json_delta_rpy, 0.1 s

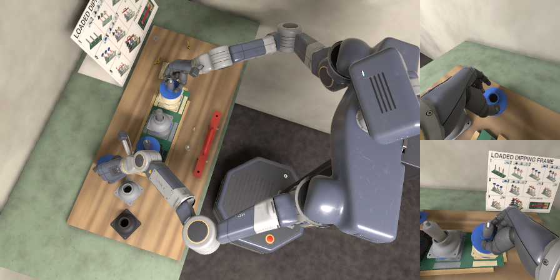R 589 -121 151, 17 47 -87, 94 -33 1, 18, tips 15 23 124, 15 67 126, 7 45 63, -10 43 56, -22 41 51. L 715 207 70, 39 -32 -87, -63 -77 0, 34, tips 15 -13 124, 15 -81 126, 6 -43 74, -10 -40 66, -22 -39 59. Base. Camera 378 457 1343, 1 -34 -94, -95 -30 10

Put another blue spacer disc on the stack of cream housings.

{"right": {"grip": 0.03, "thumb": {"thumb_x": -0.3, "thumb_y": -3.5, "thumb_z": 0.2}, "index": {"index_x": 0.0, "index_y": 3.7, "index_z": 0.6}}, "left": {"position": {"x": 0.1, "y": 0.2, "z": -5.0}, "grip": 0.31, "thumb": {"thumb_x": 0.1, "thumb_y": -4.9, "thumb_z": 0.0}, "index": {"index_x": 0.1, "index_y": 5.7, "index_z": -0.9}}}
